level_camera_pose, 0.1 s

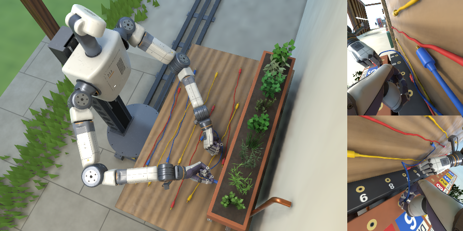R 39 1282 264, 86 17 -48, 32 54 77, 0, tips 17 44 123, 24 52 125, 6 44 122, -10 41 61, -22 40 55. L 102 1381 436, 77 46 -44, 49 0 87, 0, tips 17 -39 106, 19 -51 108, 7 -43 68, -10 -41 61, -22 -40 55. Base. Camera 1422, -9 90 42, 99 10 0
R510820316586517452532554577000t500500500i500500500m500500500r500500500l500500500 L526845359577546456549500587000t500500500i500500500m500500500r500500500l500500500 B500500500

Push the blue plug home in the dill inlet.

R510821316586516452533554577000t498494501i500506501m501513503r500500501l501500502 L526846359577547457549500587000t501498499i500501498m500500501r500501501
